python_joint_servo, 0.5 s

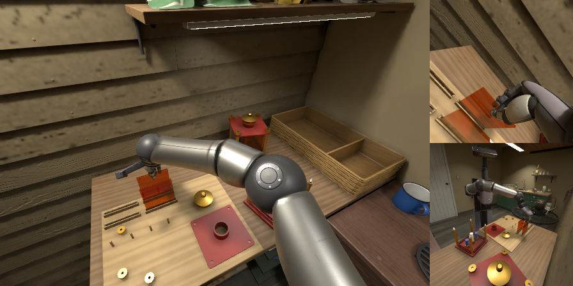R joints 110 -7 63 62 -86 -48 50, 579 190 127, 0 0 -100, 91 42 0, 2, tips 13 31 105, 18 44 106, 4 46 105, -10 44 103. Torso joints 738. Base. Camera 138 -2 594, 79 -2 -61, -2 -100 0
arm.servo_j([1.918, -0.123, 1.106, 1.086, -1.508, -0.836, 0.872])
arm.gripper.move(0.002)
arm.move_thumb(0.013, 0.031, 0.105)
arm.move_index(0.018, 0.044, 0.106)
arm.move_middle(0.004, 0.046, 0.105)
arm.move_ring(-0.010, 0.044, 0.103)
torso.move(0.738)
base.move(0.000, 0.000, 0.000)

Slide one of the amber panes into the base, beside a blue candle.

arm.servo_j([2.102, -0.001, 1.215, 1.130, -1.407, -1.044, 0.844])
arm.gripper.move(0.000)
arm.move_thumb(0.013, 0.036, 0.103)
arm.move_index(0.018, 0.043, 0.105)
arm.move_ring(-0.010, 0.041, 0.102)
